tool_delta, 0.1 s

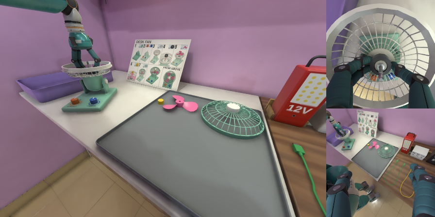R 275 -166 -85, -16 67 72, 99 11 12, 126, tips 0 -75 146, 12 74 147, -12 74 147. L -350 120 541, 1 100 1, 100 -1 -10, 39, tips 0 29 145, 12 -27 146, -12 -27 147. Base. Head 46 32. Camera 260, 0 53 85, 100 0 0

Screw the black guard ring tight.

R500500499 L499499503500500516485t500484495i500511497m500512497 B500500500
